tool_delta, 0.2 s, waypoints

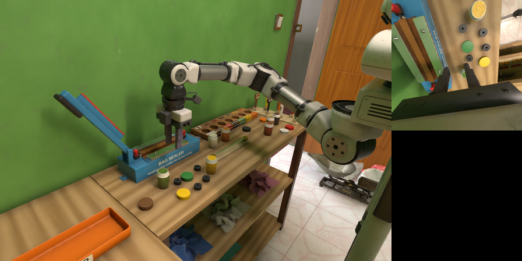R -58 366 690, -1 100 1, 74 1 -67, 35. Base. Camera 495, 2 42 91, 100 -4 0

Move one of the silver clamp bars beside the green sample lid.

R523458507500500500500
